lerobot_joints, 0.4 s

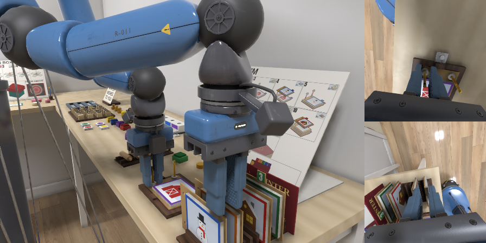R joints 14 36 62 0 -98 -145, 628 -353 123, 0 0 -100, -75 -66 0, 19. L joints -42 26 61 0 -88 -6, 458 -126 27, 0 1 -100, 75 66 0, 18. Torso joints 794. Base. Camera 632 -674 317, -18 95 -26, 98 18 -2
{"right_j1.pos": 14.0, "right_j2.pos": 36.4, "right_j3.pos": 61.8, "right_j4.pos": -0.1, "right_j5.pos": -98.2, "right_j6.pos": -145.2, "right_grip.pos": 20, "left_j1.pos": -42.3, "left_j2.pos": 26.4, "left_j3.pos": 61.4, "left_j4.pos": -0.3, "left_j5.pos": -87.9, "left_j6.pos": -6.1, "left_grip.pos": 20, "t1.pos": 794.3, "forward.pos": 0.0, "left.pos": 0.0, "turn_left.pos": 0.0}

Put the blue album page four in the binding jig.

{"right_j1.pos": 14.0, "right_j2.pos": 36.3, "right_j3.pos": 56.3, "right_j4.pos": -0.1, "right_j5.pos": -92.6, "right_j6.pos": -145.2, "right_grip.pos": 20, "left_j1.pos": -42.3, "left_j2.pos": 26.4, "left_j3.pos": 61.4, "left_j4.pos": -0.3, "left_j5.pos": -87.9, "left_j6.pos": -6.1, "left_grip.pos": 20, "t1.pos": 794.4, "forward.pos": 0.0, "left.pos": -0.1, "turn_left.pos": 0.0}
